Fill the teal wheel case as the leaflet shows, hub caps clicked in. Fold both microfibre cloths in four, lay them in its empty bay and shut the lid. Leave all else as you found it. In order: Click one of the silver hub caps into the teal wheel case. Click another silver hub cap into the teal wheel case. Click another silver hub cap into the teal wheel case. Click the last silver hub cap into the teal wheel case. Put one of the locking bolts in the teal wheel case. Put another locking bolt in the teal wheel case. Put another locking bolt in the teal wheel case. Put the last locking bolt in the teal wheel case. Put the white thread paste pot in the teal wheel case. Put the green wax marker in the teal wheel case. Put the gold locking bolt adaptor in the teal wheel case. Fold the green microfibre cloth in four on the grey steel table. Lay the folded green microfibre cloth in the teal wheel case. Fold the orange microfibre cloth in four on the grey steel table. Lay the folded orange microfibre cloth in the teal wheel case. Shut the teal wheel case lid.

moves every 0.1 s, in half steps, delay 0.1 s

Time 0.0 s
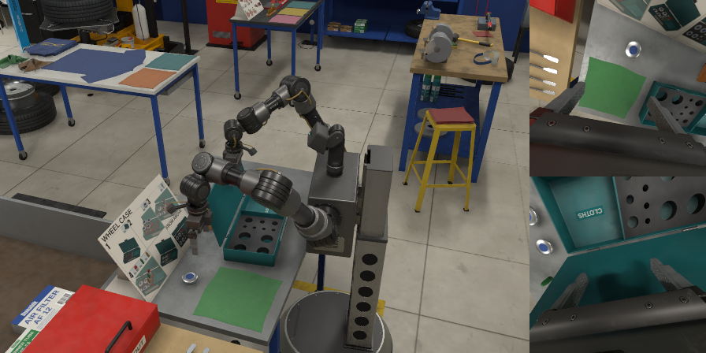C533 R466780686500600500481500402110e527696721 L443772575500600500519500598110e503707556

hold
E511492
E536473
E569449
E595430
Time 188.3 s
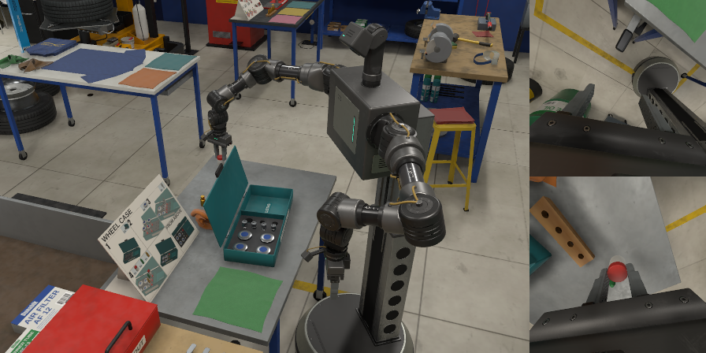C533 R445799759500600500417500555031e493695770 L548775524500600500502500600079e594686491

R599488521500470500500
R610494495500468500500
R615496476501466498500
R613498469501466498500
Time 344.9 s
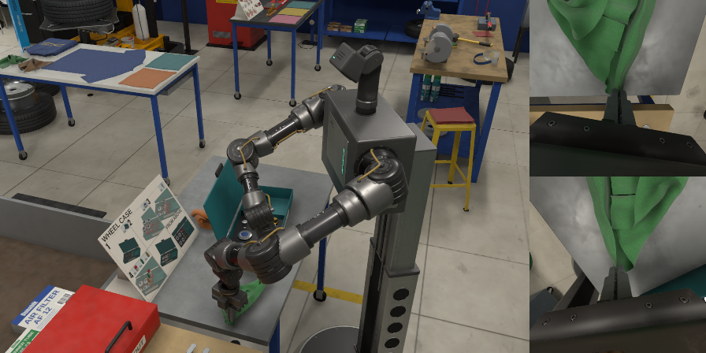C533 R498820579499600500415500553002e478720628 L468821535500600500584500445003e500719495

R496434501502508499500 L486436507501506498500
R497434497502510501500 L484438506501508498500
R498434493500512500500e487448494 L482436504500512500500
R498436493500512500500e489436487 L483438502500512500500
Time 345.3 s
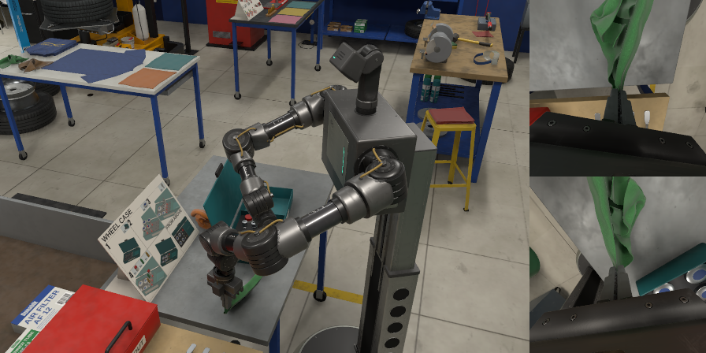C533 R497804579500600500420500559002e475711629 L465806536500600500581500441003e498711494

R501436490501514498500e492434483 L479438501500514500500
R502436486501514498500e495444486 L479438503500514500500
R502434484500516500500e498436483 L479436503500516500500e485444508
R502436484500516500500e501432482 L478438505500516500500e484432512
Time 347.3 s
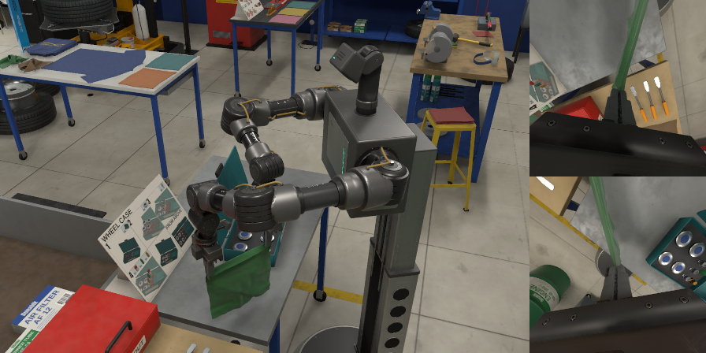C533 R498770569500600500444500583002e475677619 L454773538500600500556500417003e493680498

hold
L500500500
hold
hold
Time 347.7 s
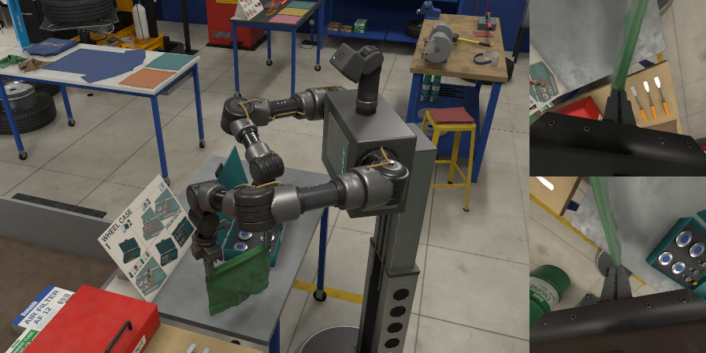C533 R498770569500600500444500583002e475677619 L454773538500600500556500417003e493680498

hold
hold
hold
hold
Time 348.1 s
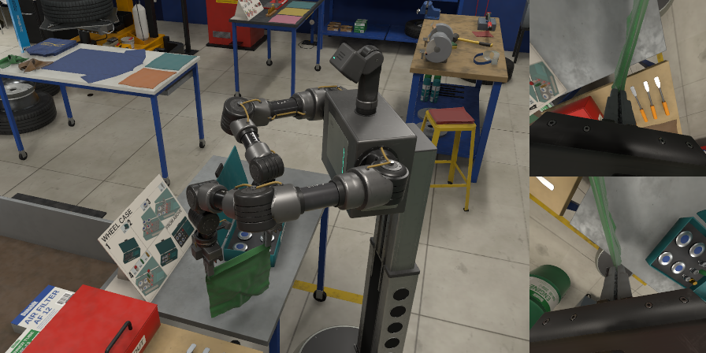C533 R498770569500600500444500583002e475677619 L454773538500600500556500417003e493680498

hold
hold
hold
hold
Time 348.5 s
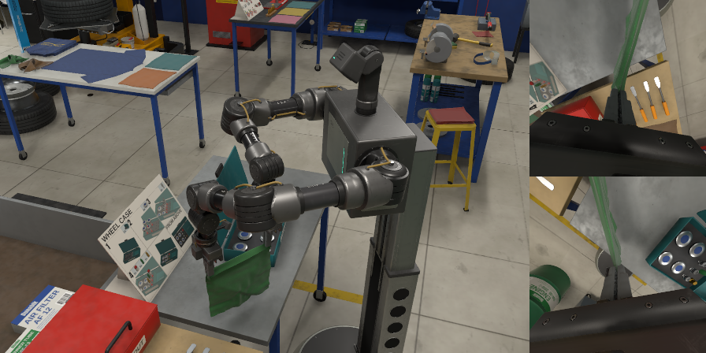C533 R498770569500600500444500583002e475677619 L454773538500600500556500417003e493680498

hold
hold
R499512502 L499508502
R499524504 L498518506500502500500
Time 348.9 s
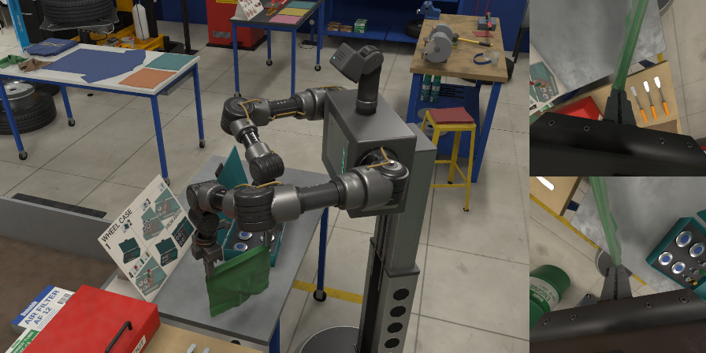C533 R498770569500600500444500583002e475677619 L453773538500600500556500417003e493680498

R493534512500502500500 L492528514
R487536519 L486534521
R482538528 L482538528
R479536532 L481536532
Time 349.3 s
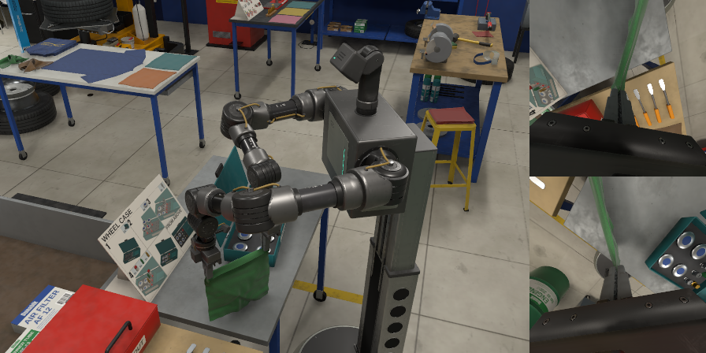C533 R497777571500600500444500583002e474682621 L452779541500600500556500417003e491684501

R479536534 L481536534
R481536532 L479534532
R482536530 L480536530
R480536530 L480534530
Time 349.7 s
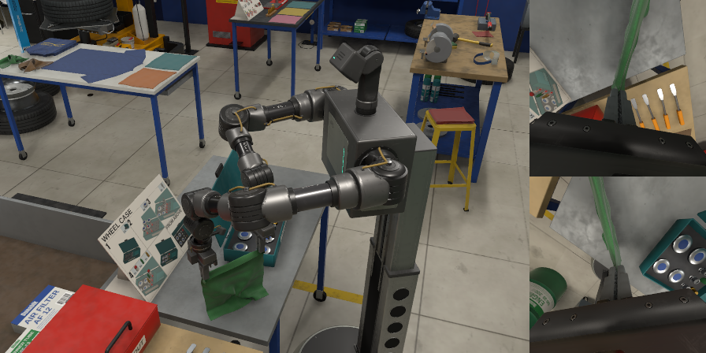C533 R492785578500600500444500583002e472687627 L447787548500600500556500417003e488690510

R480536530 L479536532
R479536532 L479534532
R479534532 L481536532
R479534532 L479534532
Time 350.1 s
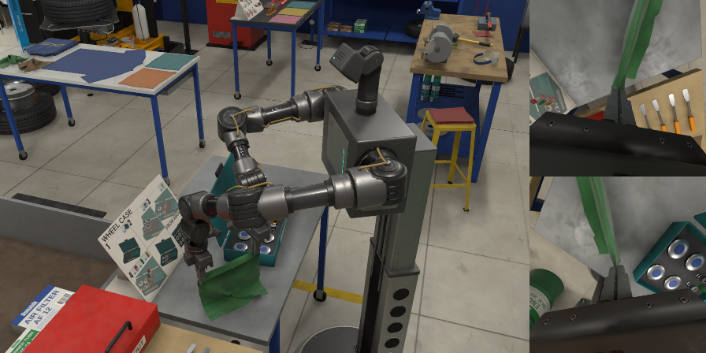C533 R488792584500600500444500583002e470692633 L443794554500600500556500417003e487696520

R481534532 L479536532
R479536532 L480536530
R479536532 L480538530
R479534532e497518526 L480536530
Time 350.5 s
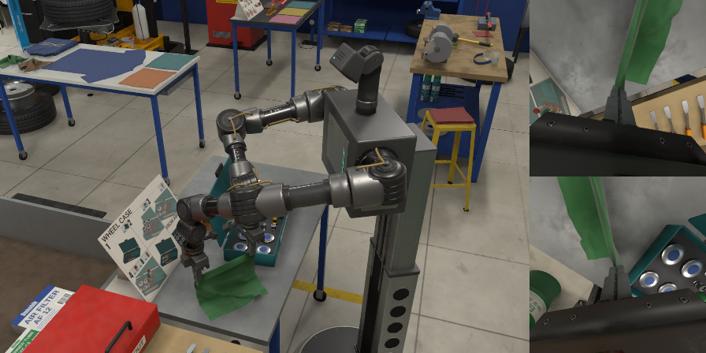C533 R483800591500600500444500583002e469697639 L439802561501600500556500417003e487703533

R482534530e498514522 L482534528498500501500e523548599
R483530526 L483530526e530550597
R489524520 L483522524499500502500e522532558
R493516512 L490514516e507510519
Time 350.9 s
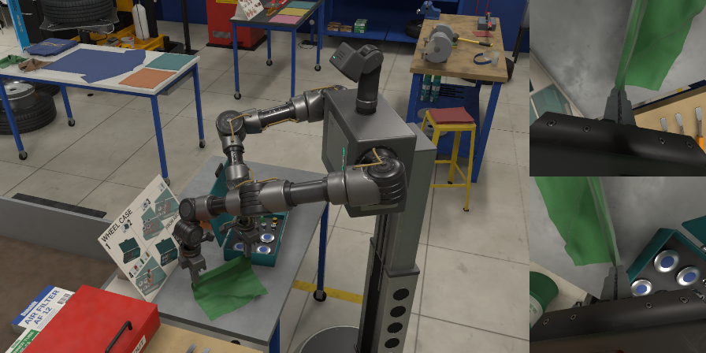C533 R480807597500600500444500583002e468701644 L435809566500600500556499417003e492713553

R501516496 L499516496e498500491
R511520480 L509520482
R518522472 L513520474
R520522472 L515518475
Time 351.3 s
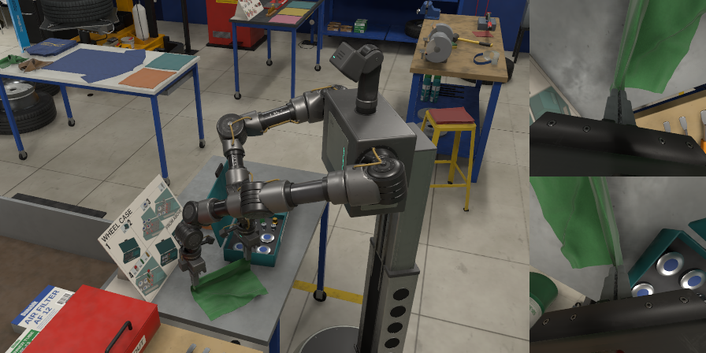C533 R480811596500600500444500583002e469703644 L436812566500600500556500417003e492714553

R519520474 L516518477
R519522476 L516518477e496510468
R517522476 L516520477e500516471
R517520476 L514518477
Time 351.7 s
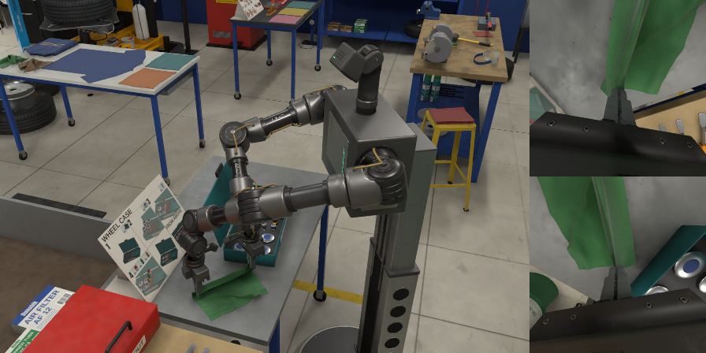C533 R484815590500600500444500583002e471708638 L439816561500600500556500417003e491714545

R511512482 L510512486
hold
L502500501
hold
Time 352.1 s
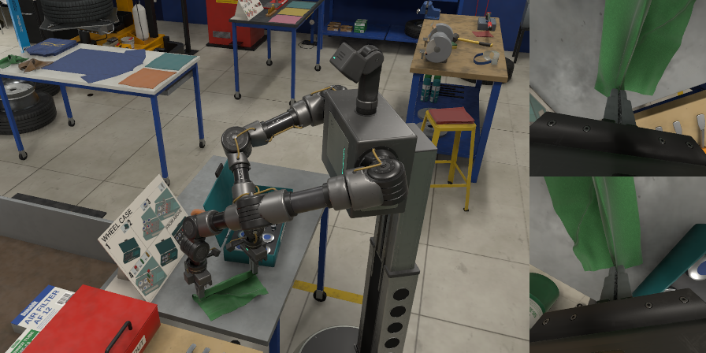C533 R486817587500600500444500583002e473711634 L440818558500600500556500417003e491716541

hold
hold
hold
R502500501
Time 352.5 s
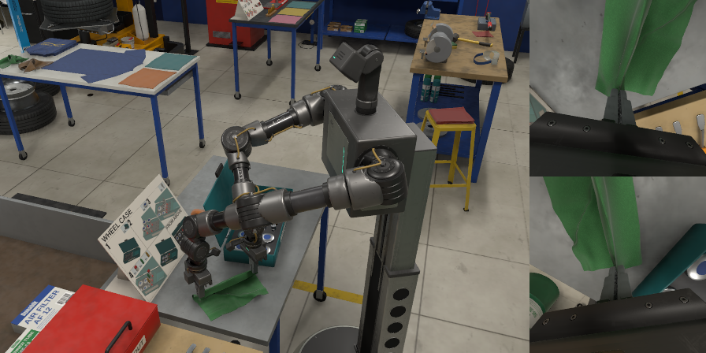C533 R486817587500600500444500583002e473711634 L440818558500600500556500417003e491715541

hold
hold
hold
hold
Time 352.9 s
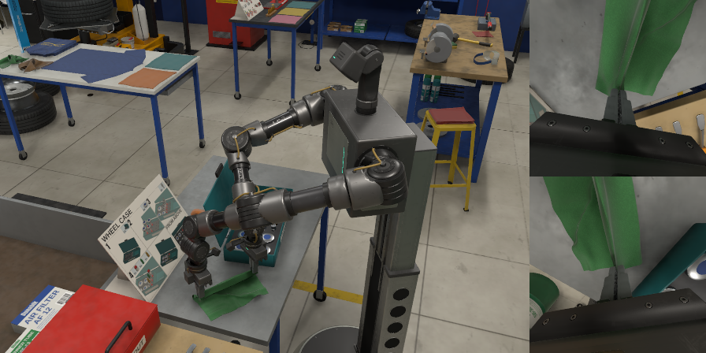C533 R486817587500600500444500583002e473711634 L440818558500600500556500417003e491715541

hold
hold
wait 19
R502504494 L503504497
R505508489 L506508491
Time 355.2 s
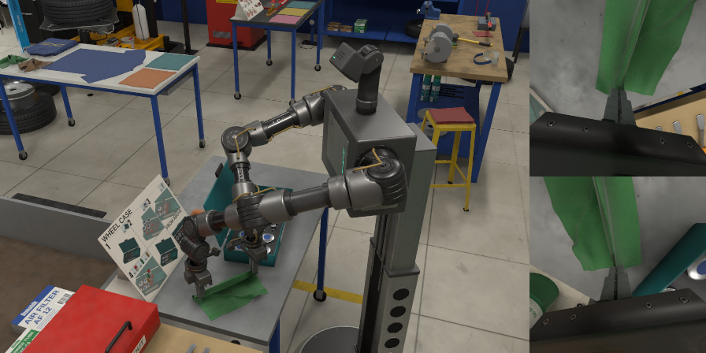C533 R486817587500600500444500583002e473711634 L440818558500600500556500417003e491715541

R509514484 L509512488
R510518480 L510514486
R513520476 L512518485
R512518478 L513518483e506516479
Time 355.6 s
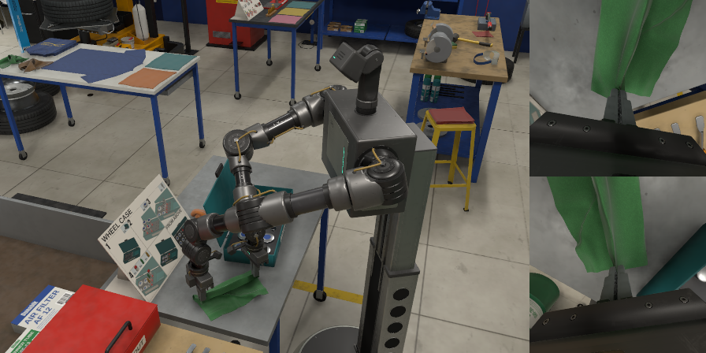C533 R487820584500600500444500583002e475713631 L442821556500600500556500417003e491716538

R510518478e515524483 L512516485e505516481
R510518478e517532490 L512518485
R509520482e515530490 L512518487
R510520486 L509520490
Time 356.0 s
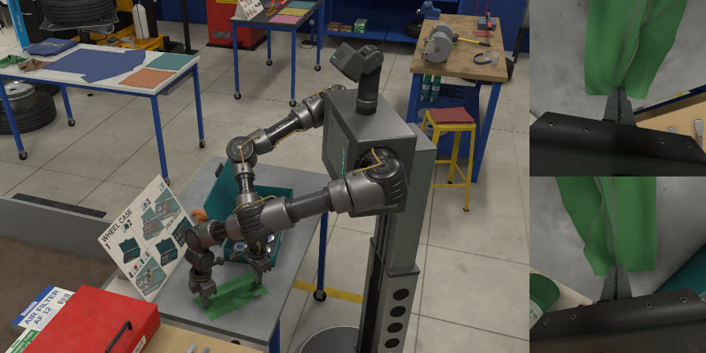C533 R490824580500600500444500583002e478718627 L445824553500600500556500417003e492719534

R507518489 L506518493
R503512495 L503512495
R501510498 L502510499
R500508500 L500508500
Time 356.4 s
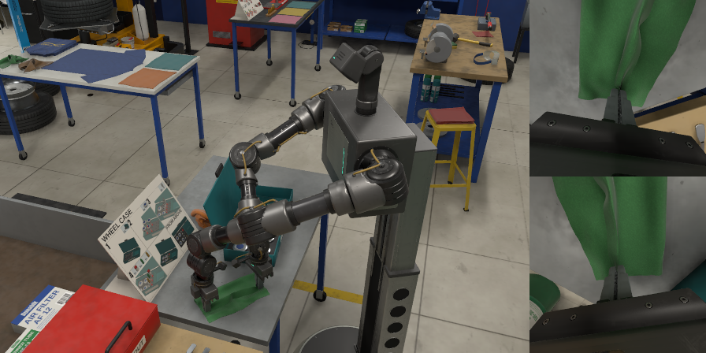C533 R491828577500600500444500583002e480722625 L446828551500600500556500417003e493721533

hold
hold
hold
hold
R501502498500498500510 L503504497501500498510
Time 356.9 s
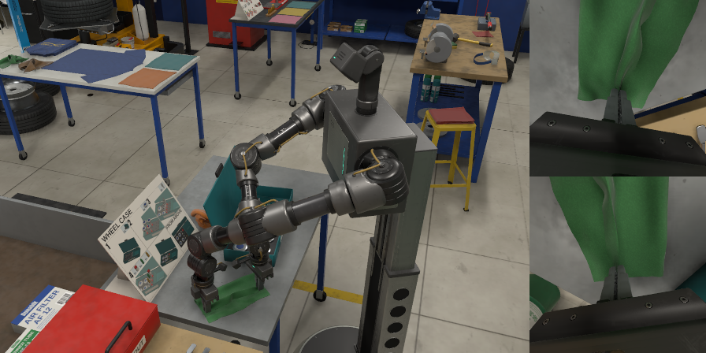C533 R491829577500600500444500583002e481722625 L446828551500600500556500417003e493722534

R502502494500498500511e506510500 L505506495502500499513
R502502492 L508506492
R504502493501502498506 L508506494501500498507
R504502493 L506506491
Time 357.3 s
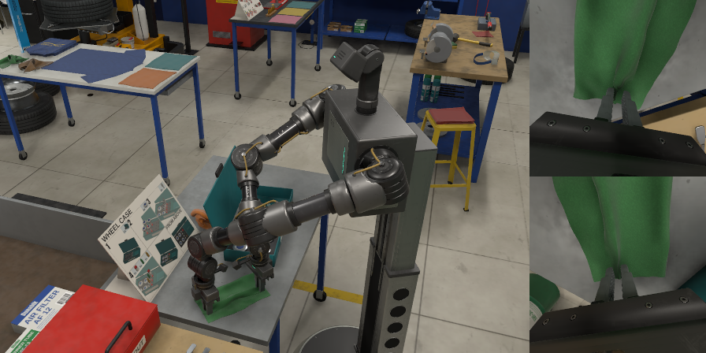C533 R491829576500600500444500583019e481724625 L447829550500600501556500417022e493722532

R504502493500500500505 L506506493500500500506
R502502494 L506506491
R503502495500500500506 L506506491501500498507
R504502493 L507506489
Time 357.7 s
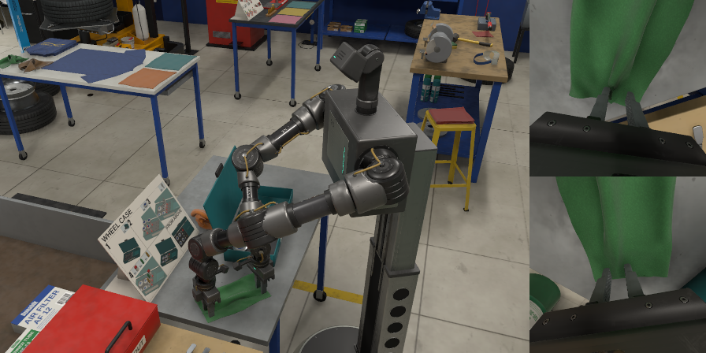C533 R492829575500600500444500583029e482724624 L448829549500600501556501417035e493721529

R504502493 L506506491
hold
L505504497
R498494499 L503498497
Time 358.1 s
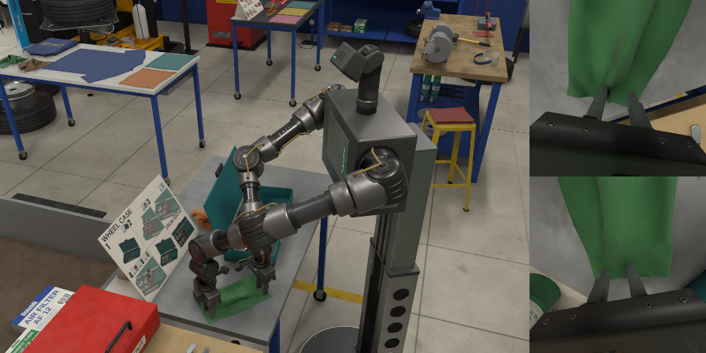C533 R493829574500600500444500583030e483724623 L448829548500600501556501417036e493721527

R498484499 L503488497
R498468499 L501470498
R499454504500500500506 L499452502
R490446516 L493442511
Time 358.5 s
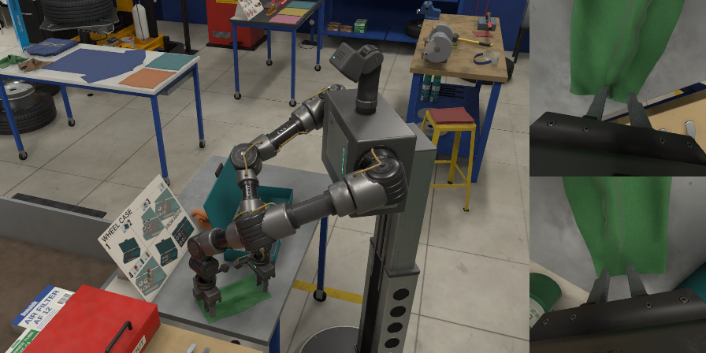C533 R493824574500600500444500583030e481722623 L448825547501600501556500417036e492719525

R480444530 L489442520
R476446537 L485446525
R479452534 L486452523
R487472519 L493472512
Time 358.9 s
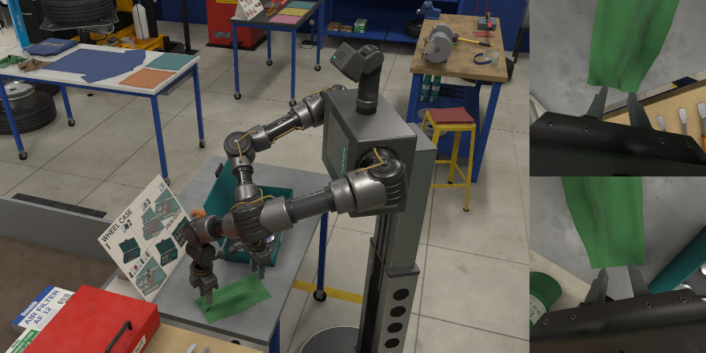C533 R489813580500600500444500583036e475714630 L446813551500600501556500417036e490710523

hold
hold
R502500499 L501500498
hold
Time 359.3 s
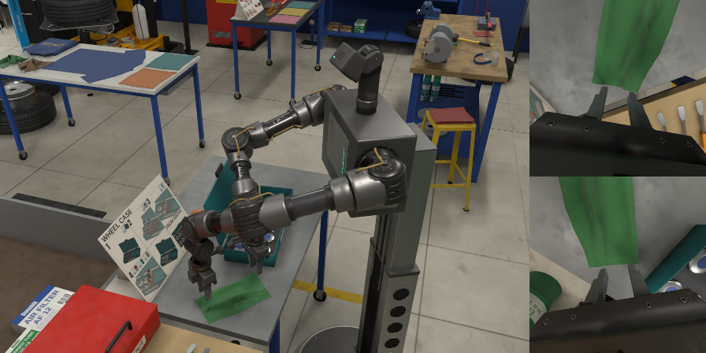C533 R488810581500600500444500583036e474711632 L445811552501600501556500417036e489708524

hold
R499500502
hold
L502500499
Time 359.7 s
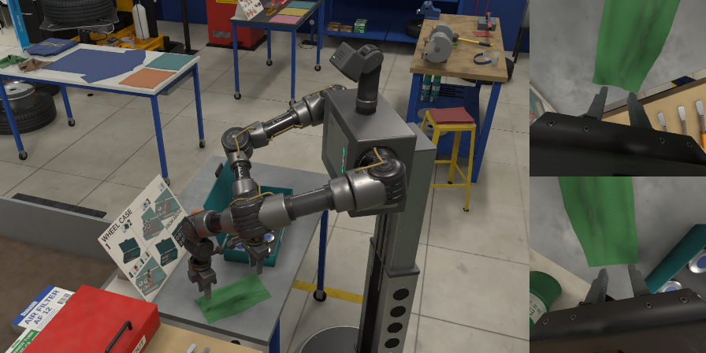C533 R488810582500600500444500583036e474711632 L445811552501600501556500417036e489708524

R499500502500508500500 L509498496500494500500
R496498507500516500500 L517496492500486500500
R495496511498526499500 L526494488500480500500
R494496513499532498500 L530492487499474502500
